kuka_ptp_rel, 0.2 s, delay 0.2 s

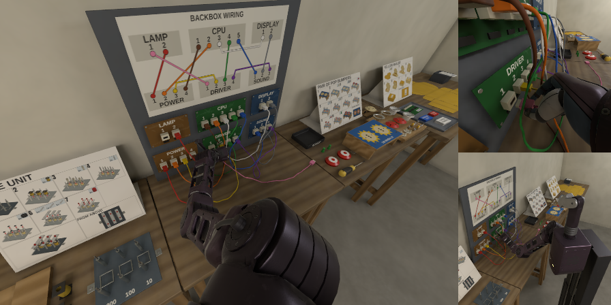R joints 35 11 69 64 -56 -38 91, 415 -637 969, 54 -42 -73, -60 -80 2, 8, tips 12 24 105, 13 52 105, 5 37 52, -8 36 47, -18 35 43. Torso joints 851. Base. Head -65 43. Camera 86 -78 1577, 31 -66 -68, -90 -43 0

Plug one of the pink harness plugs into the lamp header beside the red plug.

PTP_REL {A1 1.25, A2 0.38, A3 0.39, A4 -1.35, A5 -2.30, A6 -0.84, A7 3.22}
GRIP(0.0)
